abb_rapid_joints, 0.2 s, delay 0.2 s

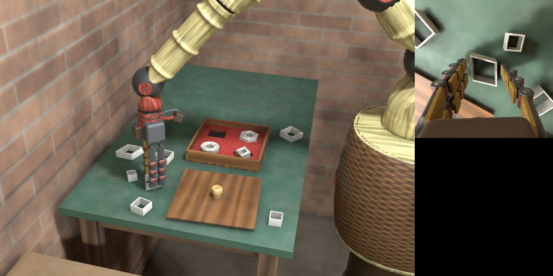R joints -17 42 31 66 0 41 -31, 687 197 836, 0 0 -100, 74 -67 0, 57. Torso joints 281. Base. Camera 154 1202 1601, 30 -81 -50, -93 -36 2
MoveAbsJ [-16.7,42.3,30.8,65.6,-0.2,41.2,-31.0], vmax, fine, tool0;
g_MoveTo 57.4;
Set_torso [280.8];
Set_base [0.0,0.0,0.0];

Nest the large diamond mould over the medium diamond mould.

MoveAbsJ [-16.7,42.6,30.8,65.5,-0.3,41.1,-31.0], vmax, fine, tool0;
g_MoveTo 38.3;
Set_base [0.2,0.0,0.0];
